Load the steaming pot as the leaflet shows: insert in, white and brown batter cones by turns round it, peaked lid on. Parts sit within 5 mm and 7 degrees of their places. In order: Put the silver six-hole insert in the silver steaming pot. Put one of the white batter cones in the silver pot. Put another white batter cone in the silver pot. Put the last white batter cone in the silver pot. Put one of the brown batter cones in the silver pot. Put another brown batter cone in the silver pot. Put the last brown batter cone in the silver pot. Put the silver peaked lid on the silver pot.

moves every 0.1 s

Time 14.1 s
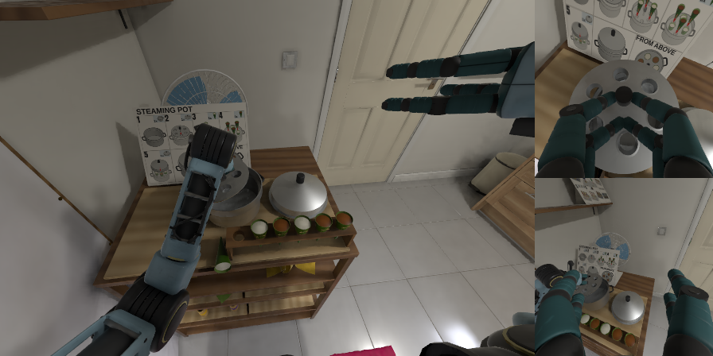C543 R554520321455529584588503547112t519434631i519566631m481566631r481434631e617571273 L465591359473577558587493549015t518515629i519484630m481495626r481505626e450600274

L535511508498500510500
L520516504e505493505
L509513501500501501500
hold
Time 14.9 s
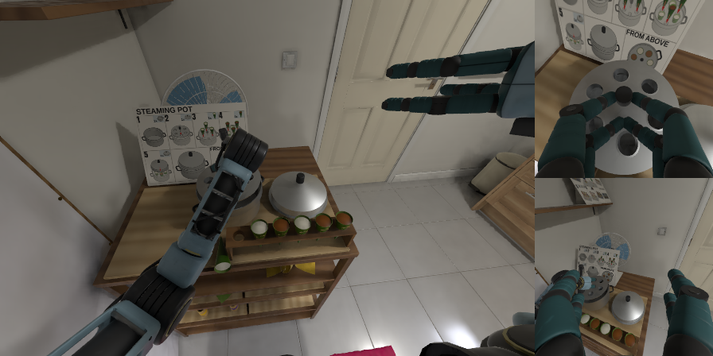C543 R553520321455529584588503547112t519434631i519566631m481566631r481434631e617571273 L472595360468575557587500549015t518515629i519484630m481495626r481505626e452597276

L498516498
L498524498
L499527498
L500526498
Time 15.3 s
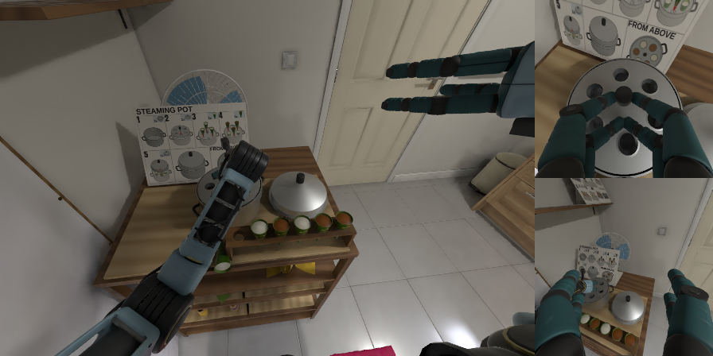C543 R553520321455529584588503547112t519434631i519566631m481566631r481434631e617571273 L472603360467575557587501550015t518515629i519484630m481495626r481505626e452599274

L500522498
L499515498
L499508499t500484494i500526487m500515491r500485491
L499504499t500495499i500509497m500505498r500495498
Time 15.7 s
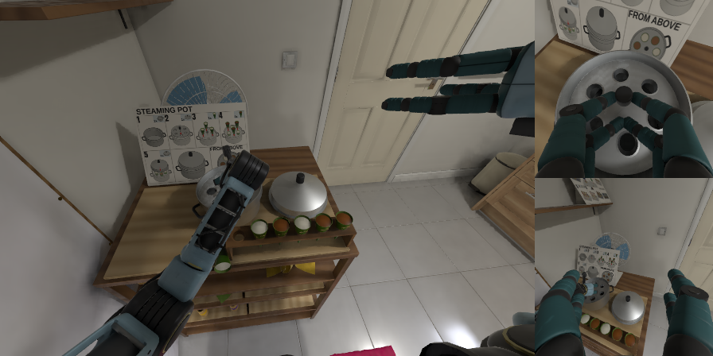C543 R553520321455529584588503547112t519434631i519566631m481566631r481434631e617571273 L472608360467575557587501550015t518516630i519484630m481495626r481505626e452602272

Lt500501500i500499500m500499500r500501500
Lt500503500i500497500m500497500r500503500
Lt500504500i500495500m500495500r500505500
Lt500507500i500493500m500488502r500512502
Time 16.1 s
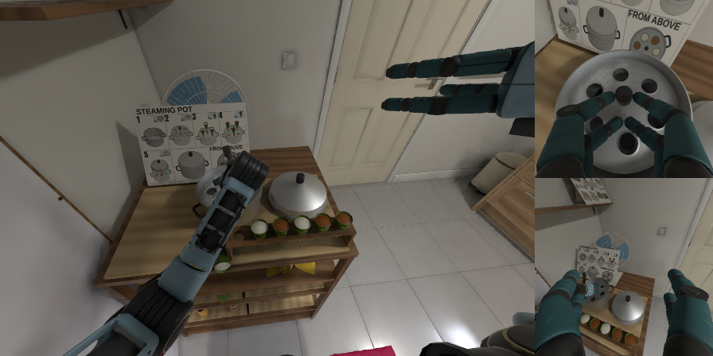C543 R553520321455529584588503547112t519434631i519566631m481566631r481434631e617571273 L472608360467575557587500550024t518520630i519480631m481490627r481510627e452602272

Lm500487503r500513503
Lt500503500i500497500m500488503r500511503
Lt500501501r500507502
Lr500505502
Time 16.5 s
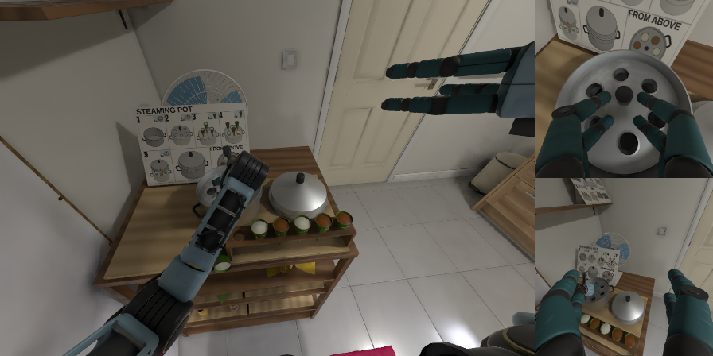C543 R553520321455529584588503547112t519434631i519566631m481566631r481434631e617571273 L472608360467575557587501550033t518525631i519476631m481477630r481523630e452602272

Lm500497501r500503501
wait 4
L498501498
hold
hold
L499500499
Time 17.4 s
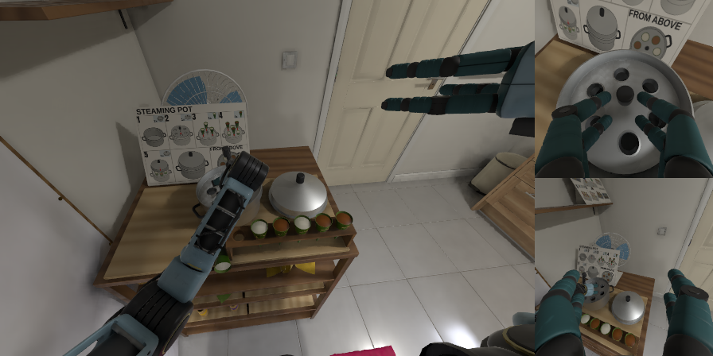C543 R553520321455529584588503547112t519434631i519566631m481566631r481434631e617571273 L471608360467575557587501550033t518525631i519476631m481476631r481524631e451602272

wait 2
R499499498 L499498499
R499492498e501488499 L499492499e499488503
R499483498e501479499 L499483498e499479503
R499474498e502469499 L499474498e500471503
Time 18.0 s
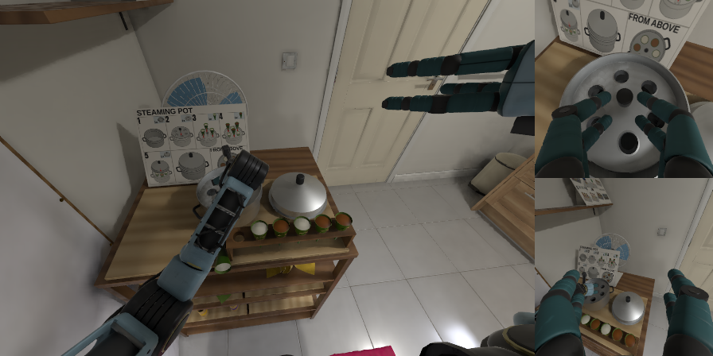C543 R553520321455529584588503547112t519434631i519566631m481566631r481434631e617570272 L471608360467575557587501550033t518525631i519476631m481476631r481524631e451602272

R499468498e504462497 L499468498e502468504
R499468498e504462497 L500468499e502468504
R499470499e503465498 L500470499e502469503
R499474499e501470499 L499474499e501470502
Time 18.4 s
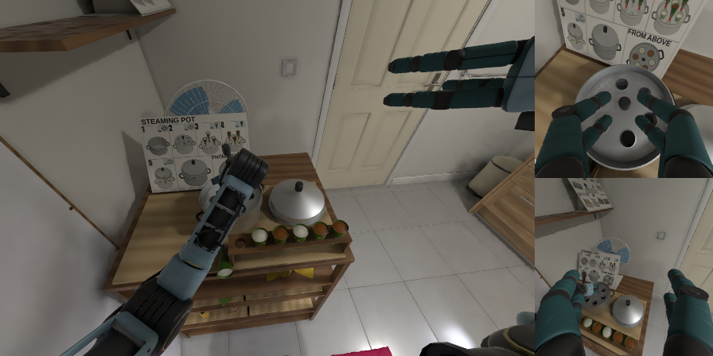C543 R553518321455529584588503547112t519434631i519566631m481566631r481434631e618568272 L472606360467575557587501550033t518525631i519476631m481476631r481524631e451601273

R499479499e498477501 L499479499e500472500
R499487498e498485502 L499487499e500480500
hold
hold
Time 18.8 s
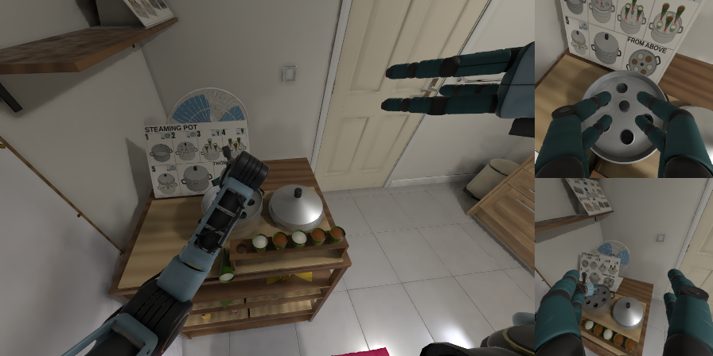C542 R553520321455529584588503547112t519434631i519566631m481566631r481434631e617571273 L472608360467575557587501550033t518525631i519476631m481476631r481524631e451602272

hold
L499504486t500505500i500495500m500495500r500505500
L498509472499501499500t500510500i500489500m500489500r500511500
L498515455496503498500
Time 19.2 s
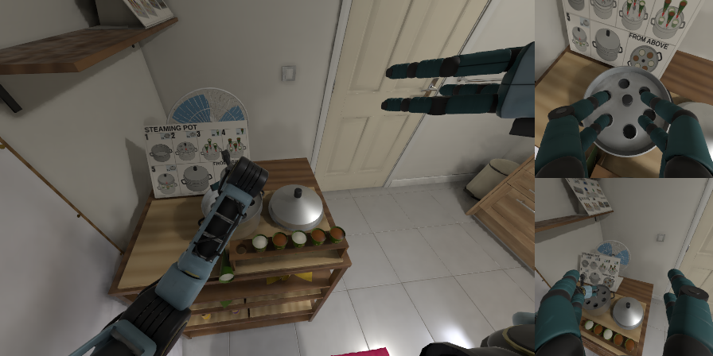C543 R553520321455529584588503547112t519434631i519566631m481566631r481434631e617571273 L471610355468576557587500549046t518531631i519470631m481469631r481530631e450604270

L497518444493506497500t500506500e488526469
L497520438491508496500e486526465
L496522435489509495500e485524463
L496523435488509495500e486522461
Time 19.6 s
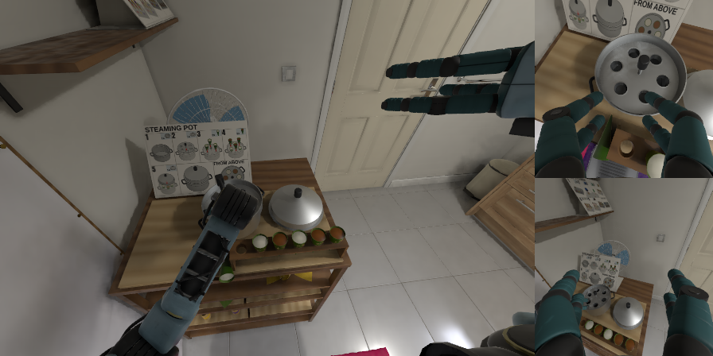C542 R553520321455529584588503547112t519434631i519566631m481566631r481434631e617571273 L471616336477582552591500541054t518535631i519465631m481465631r481535631e445614258

L497524434488510495500e487519460
L497527436488510496500e486517458
L497531438488510496500e485514456
L497540445488509497500e484511454
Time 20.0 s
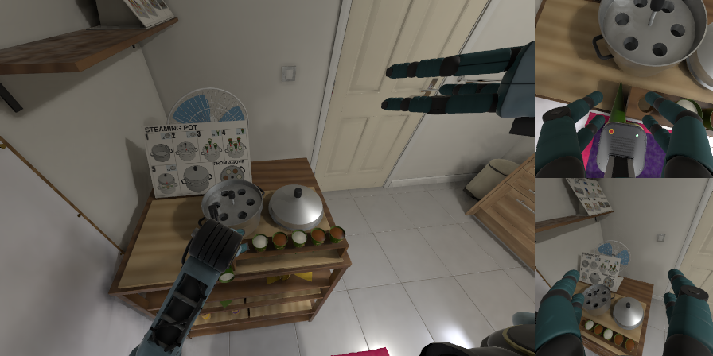C542 R553520321454529584588503547112t519434631i519566631m481566631r481434631e617571273 L470625315486589544595500530054t518535631i519465631m481465631r481535631e440620243

L497547454489508497500e483507455
L498547468492506498500e485504464
L499541480
L499527490
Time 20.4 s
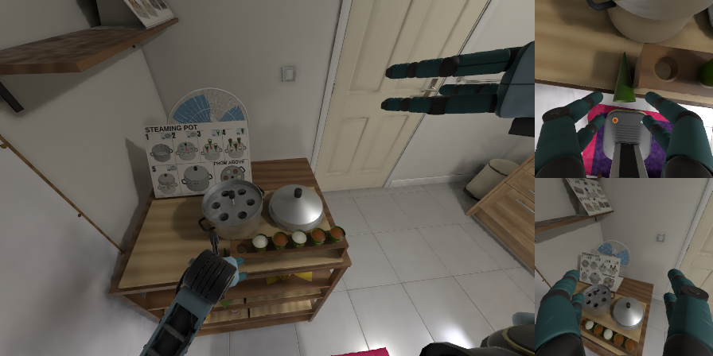C542 R553520321455529584588503547112t519434631i519566631m481566631r481434631e617571273 L470639305491592537597500524054t518535631i519465631m481465631r481535631e434622230

hold
L499505498
hold
hold
hold
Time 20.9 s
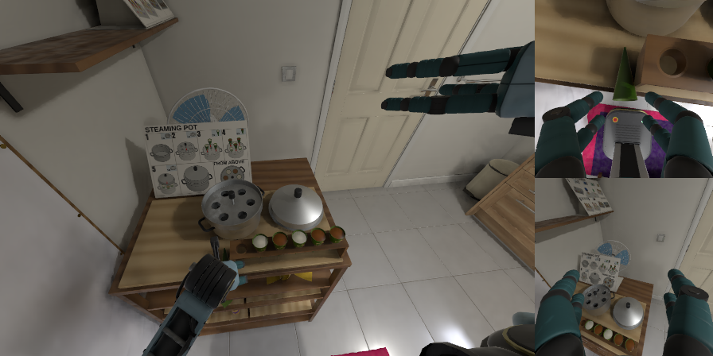C542 R553520321455529584588503547112t519434631i519566631m481566631r481434631e617571273 L470642304491593537597500524054t518535631i519465631m481465631r481535631e433622227

L498506496499504500500
L496512494499507500500
L495519493500510500500
L495523494500510500500
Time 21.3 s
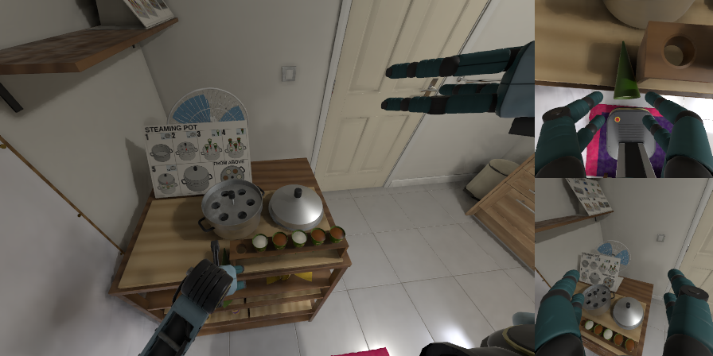C542 R553520321455529584588503547112t519434631i519566631m481566631r481434631e617571273 L469645303494593537599500516054t518535631i519465631m481465631r481535631e431622225

L497523495
L498521497t500494500i500506500m500506500r500494500
L499515498t500499500i500502500m500502500r500498500
L499509499t500496499i500507499m500507499r500493499
